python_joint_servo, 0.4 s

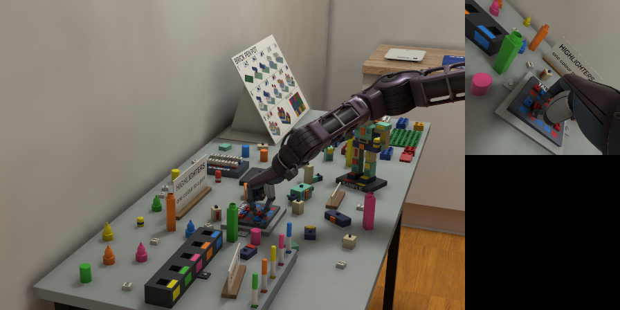R joints 74 8 -101 59 45 -54 72, 632 19 815, 0 0 -100, 100 0 0, 3, tips 13 29 104, 13 50 105, 5 38 53, -9 36 47, -19 35 43. Torso joints 659. Base. Camera 164 1474 1519, 32 -88 -35, -94 -35 1
arm.servo_j([1.294, 0.137, -1.757, 1.037, 0.787, -0.938, 1.263])
arm.gripper.move(0.003)
arm.move_thumb(0.013, 0.029, 0.104)
arm.move_index(0.013, 0.050, 0.105)
arm.move_middle(0.005, 0.038, 0.053)
arm.move_ring(-0.009, 0.036, 0.047)
arm.move_little(-0.019, 0.035, 0.043)
torso.move(0.659)
base.move(0.000, 0.000, 0.000)

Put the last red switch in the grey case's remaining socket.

arm.servo_j([1.291, 0.135, -1.757, 1.031, 0.786, -0.935, 1.262])
arm.gripper.move(0.000)
arm.move_thumb(0.015, 0.044, 0.099)
arm.move_index(0.015, 0.036, 0.100)
arm.move_ring(-0.009, 0.036, 0.046)
arm.move_little(-0.018, 0.035, 0.043)
